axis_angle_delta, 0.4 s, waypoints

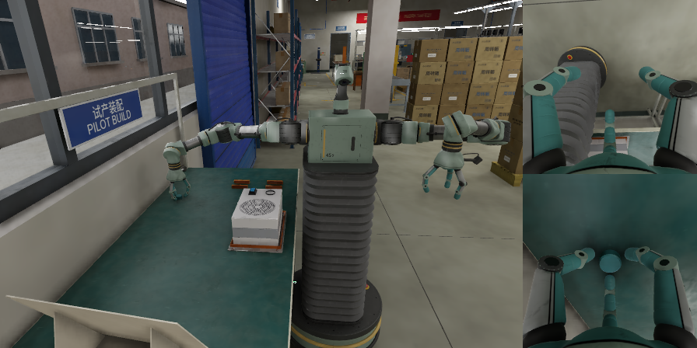R 2 -802 839, 0 0 -100, 64 77 0, 51, tips 0 -33 146, 29 17 147, -29 17 147. L 326 345 1045, 0 0 -100, 89 46 0, 93, tips 0 55 146, 47 -27 146, -47 -27 146. Base. Camera 1469 -153 1545, -92 -13 -36, -13 99 -3

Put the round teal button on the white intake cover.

right position: -0.1 0.1 0.0; rotation: -0.56 0.47 -0.68 0.1; gripper: 3.8; thumb: 0.0 0.6 0.1; index: -0.6 -0.4 0.0; middle: 0.7 -0.4 0.0
left position: 0.0 0.0 0.0; rotation: -0.89 0.45 0.02 0.1; gripper: 9.4; thumb: 0.0 -0.1 0.1; index: 0.0 0.0 0.0; middle: 0.0 0.0 0.0
base: 0.0 0.0 0.0
